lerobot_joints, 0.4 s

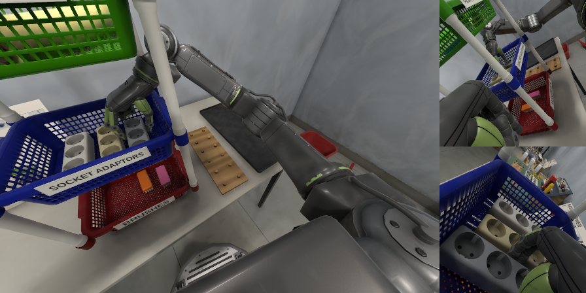R joints 81 11 -51 80 99 -86 -31, 453 72 266, -4 15 -99, -16 98 16, 42, tips 16 16 124, 24 73 125, 7 73 124, -10 43 56, -22 42 51. L joints 111 114 -65 106 145 -102 -42, 196 424 342, 15 -27 -95, -48 82 -30, 0, tips 21 -44 80, 17 -48 124, 6 -44 74, -10 -40 66, -22 -39 59. Torso joints 305. Base. Head -22 48. Camera 92 -28 532, 62 -25 -74, -38 -93 0
{"right_j1.pos": 80.5, "right_j2.pos": 10.5, "right_j3.pos": -50.8, "right_j4.pos": 79.5, "right_j5.pos": 98.8, "right_j6.pos": -86.1, "right_j7.pos": -31.4, "right_grip.pos": 44, "right_thumb_x.pos": 16.2, "right_thumb_y.pos": 15.6, "right_thumb_z.pos": 124.2, "right_index_x.pos": 23.5, "right_index_y.pos": 73.1, "right_index_z.pos": 125.1, "right_middle_x.pos": 6.6, "right_middle_y.pos": 72.7, "right_middle_z.pos": 124.5, "right_ring_x.pos": -9.9, "right_ring_y.pos": 43.1, "right_ring_z.pos": 55.7, "right_little_x.pos": -21.7, "right_little_y.pos": 41.7, "right_little_z.pos": 51.2, "left_j1.pos": 111.2, "left_j2.pos": 114.4, "left_j3.pos": -65.1, "left_j4.pos": 106.0, "left_j5.pos": 144.9, "left_j6.pos": -101.7, "left_j7.pos": -42.1, "left_grip.pos": 0, "left_thumb_x.pos": 21.0, "left_thumb_y.pos": -43.9, "left_thumb_z.pos": 80.3, "left_index_x.pos": 17.2, "left_index_y.pos": -47.5, "left_index_z.pos": 124.4, "left_middle_x.pos": 6.0, "left_middle_y.pos": -43.6, "left_middle_z.pos": 74.5, "left_ring_x.pos": -10.4, "left_ring_y.pos": -40.2, "left_ring_z.pos": 66.4, "left_little_x.pos": -22.2, "left_little_y.pos": -38.6, "left_little_z.pos": 59.4, "t1.pos": 304.8, "forward.pos": 0.0, "left.pos": 0.0, "turn_left.pos": 0.0, "pan.pos": -22.0, "tilt.pos": 48.0}

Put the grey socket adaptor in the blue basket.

{"right_j1.pos": 81.1, "right_j2.pos": 10.1, "right_j3.pos": -51.1, "right_j4.pos": 78.7, "right_j5.pos": 98.8, "right_j6.pos": -87.0, "right_j7.pos": -31.3, "right_grip.pos": 46, "right_thumb_x.pos": 16.7, "right_thumb_y.pos": 13.3, "right_thumb_z.pos": 124.4, "right_index_x.pos": 23.4, "right_index_y.pos": 75.4, "right_index_z.pos": 125.3, "right_middle_x.pos": 6.4, "right_middle_y.pos": 75.1, "right_middle_z.pos": 124.8, "right_ring_x.pos": -10.1, "right_ring_y.pos": 43.0, "right_ring_z.pos": 55.6, "right_little_x.pos": -21.0, "right_little_y.pos": 40.8, "right_little_z.pos": 51.9, "left_j1.pos": 111.2, "left_j2.pos": 114.3, "left_j3.pos": -65.1, "left_j4.pos": 105.9, "left_j5.pos": 144.9, "left_j6.pos": -101.8, "left_j7.pos": -42.1, "left_grip.pos": 0, "left_thumb_x.pos": 21.5, "left_thumb_y.pos": -44.8, "left_thumb_z.pos": 80.6, "left_index_x.pos": 17.1, "left_index_y.pos": -47.7, "left_index_z.pos": 124.6, "left_middle_x.pos": 6.0, "left_middle_y.pos": -43.6, "left_middle_z.pos": 74.4, "left_ring_x.pos": -10.4, "left_ring_y.pos": -40.2, "left_ring_z.pos": 66.3, "left_little_x.pos": -22.1, "left_little_y.pos": -38.4, "left_little_z.pos": 59.8, "t1.pos": 304.6, "forward.pos": 0.0, "left.pos": -0.1, "turn_left.pos": 0.0, "pan.pos": -22.0, "tilt.pos": 48.0}
